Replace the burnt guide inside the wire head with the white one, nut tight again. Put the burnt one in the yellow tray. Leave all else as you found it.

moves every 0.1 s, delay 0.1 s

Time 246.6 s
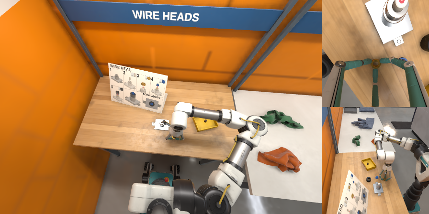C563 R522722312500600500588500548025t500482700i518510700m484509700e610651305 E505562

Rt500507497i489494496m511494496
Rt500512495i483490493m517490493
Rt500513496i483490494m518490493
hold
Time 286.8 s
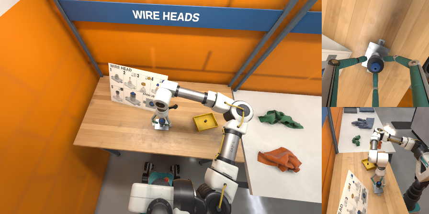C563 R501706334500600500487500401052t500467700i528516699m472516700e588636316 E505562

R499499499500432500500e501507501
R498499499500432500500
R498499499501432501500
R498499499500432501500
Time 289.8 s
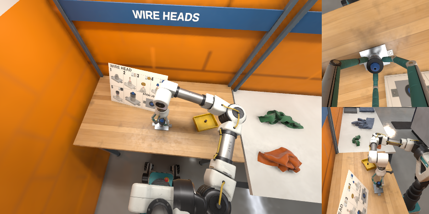C563 R501706334500600500442500582044t500471699i524513700m475515700e587647318 E505562

R499499499500568499500t500522494i476487490m525484490
R499499499500572499500t500522494i473487490m525482490
R499499499500573500500
R499499499501573500500m524481490
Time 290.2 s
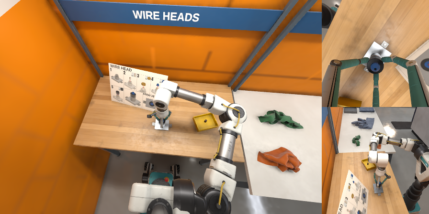C563 R501707334500600500512500599039t500474699i522512699m478515699e587646318 E505562

R499499499501574500500e503493498
R499499499500574499500m524480490
R499499499500574500500
R499499498500573500500
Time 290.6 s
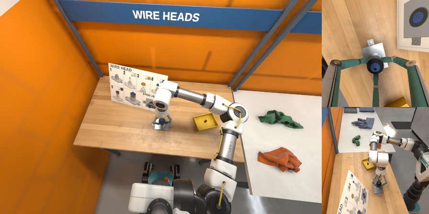C563 R501707334500600500584500554039t500474699i522513699m478515699e588643318 E505562

R499499498500573500500
R498499498500573499500e500492499
R498499498500573499500
R498499498500573499500
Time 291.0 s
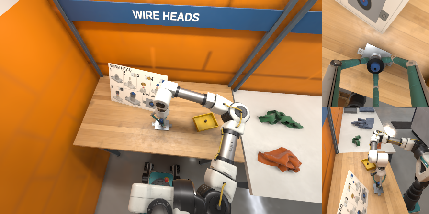C563 R501707334500600500595500469039t500474699i522513699m478515699e588641317 E505562

R498499498500573500500i473487490m523479490
R498499498500573500500
R498499499500573500500e501492498
R497499499500573500500
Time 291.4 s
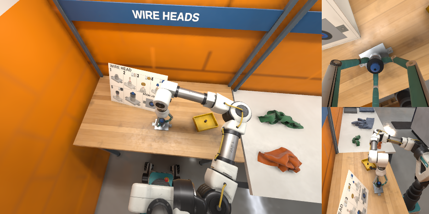C563 R501707334500600500537500407039t500474699i522513699m477514699e588639317 E505562

R497499499500574500500
R497499499500574500500
R497499499500573500500e502490497
R497499500500573500500
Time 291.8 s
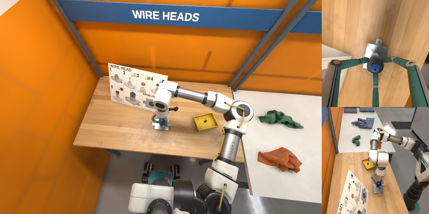C563 R501707334500600500451500413039t500474699i522513699m477514699e587635316 E505562

R498499500500573500500
R498499500500569500500
R498499500500549500500
hold
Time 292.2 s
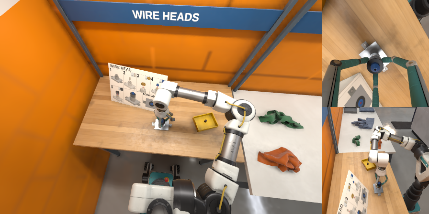C563 R501707334500600500402500481039t500474699i522513699m477514699e587631316 E505562

R498499500500508500500
hold
hold
Rt500515496i480491493m518484493
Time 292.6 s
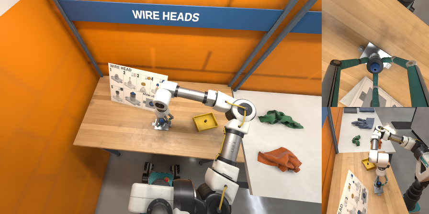C563 R501707334500600500400500503039t500474699i522513699m477514699e587631315 E505562

Rt500505499i493497498m506495498
R498499500500499500500t500499500i501500500m499500500
R499499500500498500500t500499500i501501500m499501500
R499499500500493500500t500499500i501501500m499501500
R499499500500485500500t500499500i501501500m498501500
R499499499500467500500t500497500i502502500m497501500
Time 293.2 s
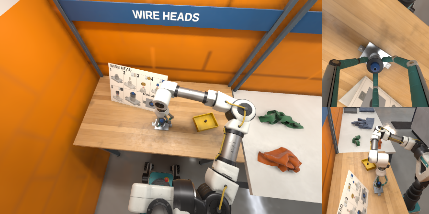C563 R501707334500600500400500500044t500471699i524514699m475515699e587631315 E505562

R499499499500449500500i502501500e504506500
R499499499500437500500t500499500m499501500
R499499499500433500500i502501500m499501500
R499499499500432500500i502501500
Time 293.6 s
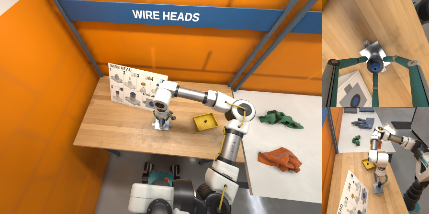C563 R501706334500600500413500451050t500468699i526515699m473516699e587632315 E505562

R499499499500432500500t500499500
R499499499500432500500
R499499499500431500500
R499499499500431500500e503507500
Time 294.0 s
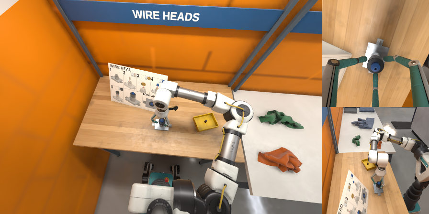C563 R501706334500600500477500403052t500468699i528516699m472517699e587636316 E505562

R499499499500431500500
R499499499500432501500
R499500498500432501500
R499500499500432501500
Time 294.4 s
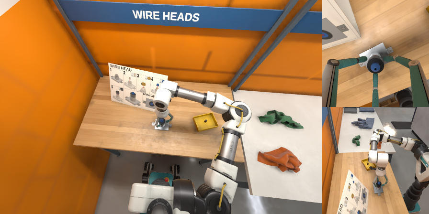C563 R501707334500600500556500417052t500467699i528516699m472517699e588639317 E505562

R499499499500431500500
R499498499501431500500e501504500
R498499499501431500500
R499499499500432500500
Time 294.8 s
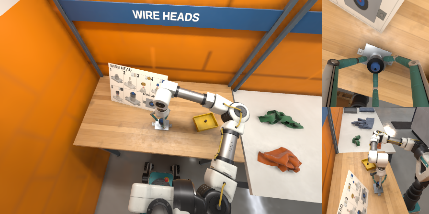C563 R501707334500600500599500485052t500467699i528516699m472517699e587642318 E505562

R499499499500432500500
R499499499500432500500
R499499499500431501500
R499499499500431500500
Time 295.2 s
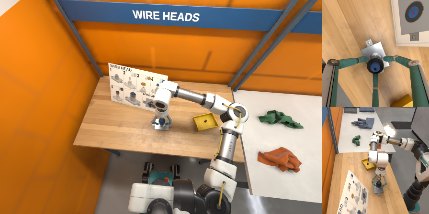C563 R501707334500600500578500563052t500467699i528516699m472517699e587644318 E505562

R499500499500431500500
R499499499500432500500e501503500
R498499499500432500500
R499499499500432500500
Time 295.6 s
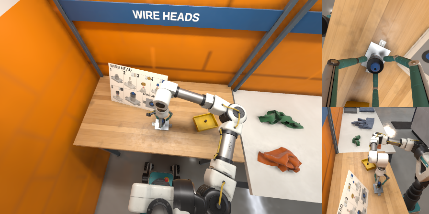C563 R501707334500600500506500600052t500467699i528516699m472517699e587646318 E505562

R499499499500435500500
R499499499500454500500
hold
R498499499500493500500
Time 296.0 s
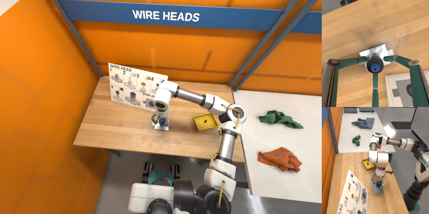C563 R501707334500600500436500577052t500467699i528516699m472517699e587647318 E505562

hold
R499499499
Rt500502500i498499500m502498500
Rt500504500i496498500m504497500
R499499499500501500500i496498500
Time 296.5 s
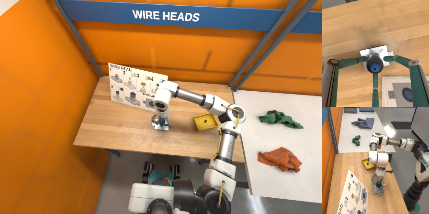C563 R501707334500600500432500573051t500468699i528516699m472516699e587647318 E505562

Rt500504500i496498500m504498500
R499499499500503500500t500504500i496498500m504498500
R499499499500510500500t500499500i496497500m501500500
R499499499500520500500t500511497i486491495m515491495
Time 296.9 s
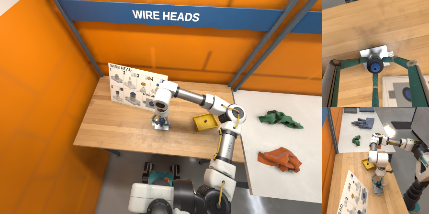C563 R501707334500600500433500574043t500472699i523514699m476514700e587647318 E505562

R499499499500539500500t500524492i470483488m531481487
R499499499500555499500t500534488i458478480m542473479e501495499
R499499499500567499500
R499499499500570499500i458479480m540472480
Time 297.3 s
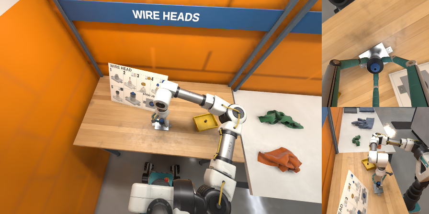C563 R501707334500600500466500594039t500474698i522512699m478515699e587647318 E505562

R499499499500572500500
R499498499500572500500t500531489m540471480
R499498498500572500500e502493498
R499499498500571499500
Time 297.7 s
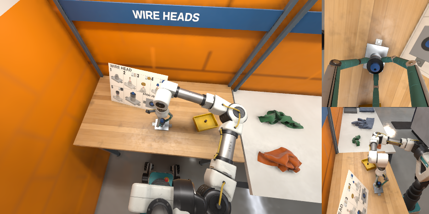C563 R501707334500600500549500587038t500474698i522512699m478515699e587645318 E505562

R499499498500571499500i458480481m539471480
R499499498500571500500
R499498498500572500500
R498498498500572500500
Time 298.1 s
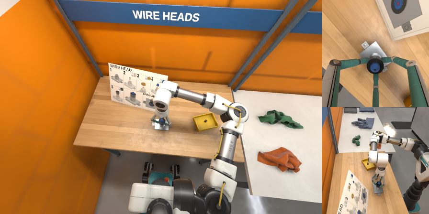C563 R501707334500600500598500520038t500475698i521513699m478515699e588643318 E505562

R498499498500572500500e500493499
R498499498500571500500
R498498498500571500500m539470480
R498498498500572500500
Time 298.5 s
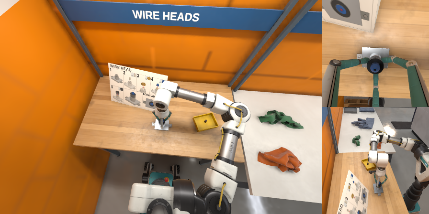C563 R501707334500600500579500438038t500474698i521513699m478514699e588640317 E505562

R497498498500572500500e501492498
R497498499500570500500
R497498499500562500500i458481481m539470480
R497498499500553500500
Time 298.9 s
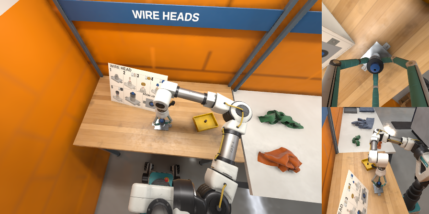C563 R501707334500600500505500400038t500474698i521512699m478514699e587637316 E505562

R497498499500543500500
R497498500500535500500
R497498500500524500500
R497498500500515500500
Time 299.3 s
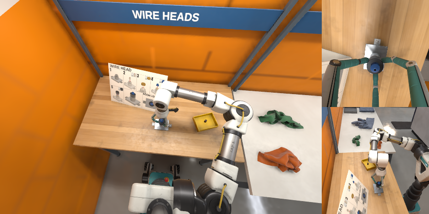C563 R501707334500600500450500413038t500474698i521513699m477514699e587636316 E505562

R497498500500510500500
R499499499500498500500
hold
hold
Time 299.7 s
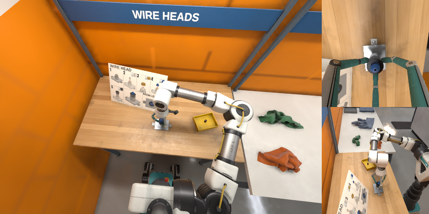C563 R501707334500600500439500421038t500474698i521513699m477514699e587636316 E505562

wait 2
Rt500521494i473486489m527480489
R498498500t500505499i493497498m507495498
Rt500499500i501500500m499500500
Rt500499500i501501500m499500500
